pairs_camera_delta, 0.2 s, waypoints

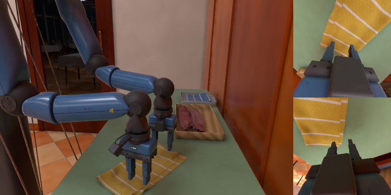R -22 231 623, 1 96 29, 90 12 -43, 39. L 60 182 807, 1 96 29, -93 -10 35, 48. Base. Camera 468, -1 -96 -29

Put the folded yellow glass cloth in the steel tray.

R: position x=+10 y=+0 z=+6 rotation rx=-0.1 ry=-7.2 rz=-2.2 | L: position x=-17 y=-1 z=+2 rotation rx=-0.1 ry=-7.2 rz=-2.2 | base forward=+0 left=+0 turn_left=+0.0
